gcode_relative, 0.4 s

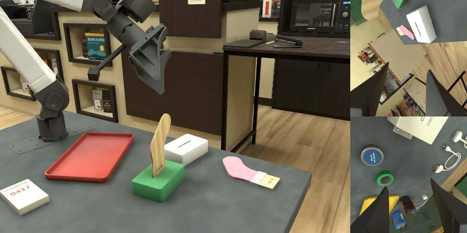R 341 -303 133, 51 3 -86, 56 74 37, 75. L 279 461 139, 84 13 -53, -49 59 -64, 68. Camera 783 13 318, -66 66 -36, 71 70 -3

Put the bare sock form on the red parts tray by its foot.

T2 G91 G1 X45.3 Y-79.6 Z-5.9 A2.5 B-13.4 C-9.2 S68.0
